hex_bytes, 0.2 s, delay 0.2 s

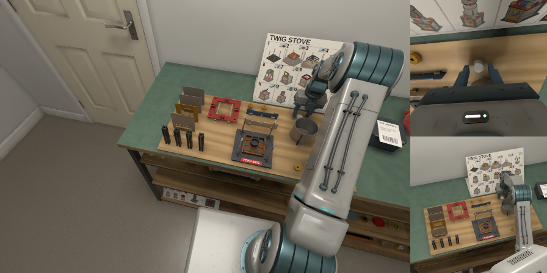R 421 665 592, 0 100 0, 97 0 -23, 43. Camera 709, 0 81 58, 100 0 0

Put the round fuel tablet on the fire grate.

7FC7FF80E8008008009B0
